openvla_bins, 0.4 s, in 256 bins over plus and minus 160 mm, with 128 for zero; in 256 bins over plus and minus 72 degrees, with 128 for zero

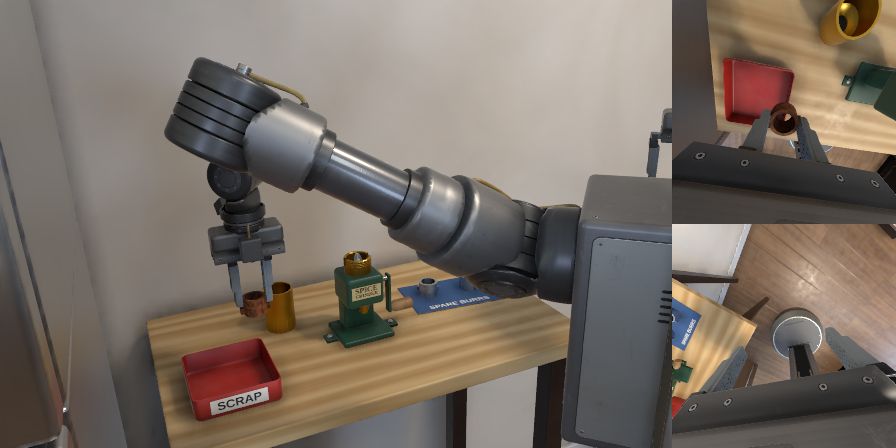R 583 -64 997, 6 94 35, 91 9 -40, 110. L -134 116 989, 7 93 35, 95 -17 27, 37. Camera 1436, -6 -94 -35

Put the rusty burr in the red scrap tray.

128 128 128 128 128 128 255 99 173 121 128 128 128 73
